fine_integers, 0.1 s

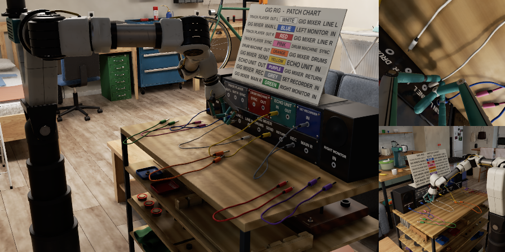R 703 -38 19, 35 0 -94, -34 93 -12, 28, tips 0 -10 175, -38 -22 123, -6 5 173. Base. Camera -212 -1421 569, 45 84 -31, 88 -48 -2
70312,-3802,1888,-5072,27438,-882,2809,0,-1011,17474,-3770,-2173,12257,-607,475,17286,0,0,0

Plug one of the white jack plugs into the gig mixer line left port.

70827,-3916,1828,-5647,27686,-870,2420,0,-792,17397,-3788,-2177,12240,-443,79,17116,-4,-10,-1
